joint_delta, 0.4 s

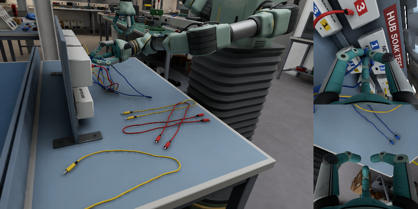R joints 121 40 -119 94 -97 97 -74, 522 -258 230, 0 0 -100, 0 -100 0, 26, tips 0 -21 132, 18 10 133, -18 10 133. L joints 78 3 -99 79 29 -99 -43, 718 -29 179, 98 11 -17, 16 12 98, 7, tips 0 9 146, 12 -7 147, -10 -7 147. Torso joints 400. Base. Camera 840 760 384, -41 -79 -46, -90 43 8

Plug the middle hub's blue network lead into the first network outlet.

R498498500496501500498501t500499500i500500500m500500500 L512499492472498552480493t500489494i485509491m514510491 B500500500
